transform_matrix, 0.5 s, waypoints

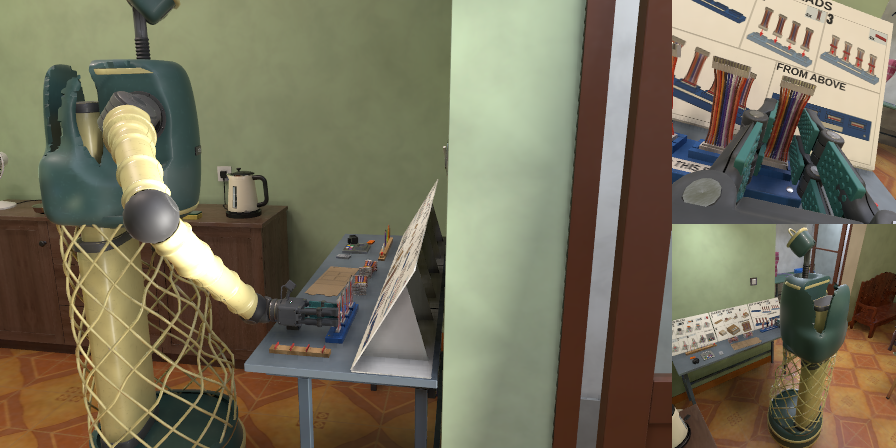R 650 -386 69, 99 -16 -1, -16 -99 0, 24. Base. Camera 745 -1822 675, -5 97 -24, 100 5 -2
matrix: 0.008 -0.163 0.987 0.650 0.001 -0.987 -0.163 -0.386 1.000 0.002 -0.007 0.069; gripper: 0.024
base: 0.000 0.000 0.000

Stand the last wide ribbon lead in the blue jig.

matrix: 0.011 -0.164 0.986 0.651 -0.002 -0.986 -0.164 -0.387 1.000 0.000 -0.011 0.067; gripper: 0.042
